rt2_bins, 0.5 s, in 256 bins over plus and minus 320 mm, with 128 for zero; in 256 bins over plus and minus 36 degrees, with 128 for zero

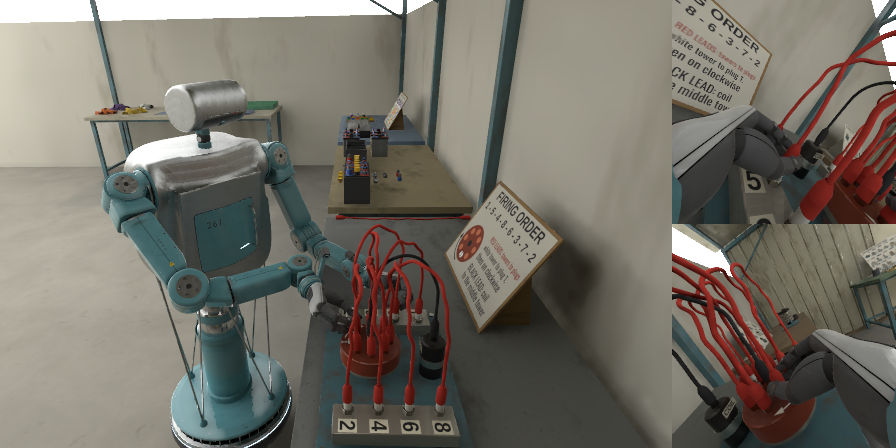R 642 -9 117, 91 29 -28, 34 -93 12, 15, tips 18 33 125, 21 64 127, 4 61 125. L 652 149 82, 65 -75 -13, -76 -63 -18, 15, tips 21 -32 125, 21 -63 126, 4 -60 125. Base. Camera 1127 -590 699, -62 67 -41, 74 67 -2

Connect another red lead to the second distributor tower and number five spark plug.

0 118 124 133 128 128 128 178 127 124 128 128 131 128 128 131 128 122 136 133 128 128 128 175 126 131 128 128 126 128 128 125 128 128 128 128
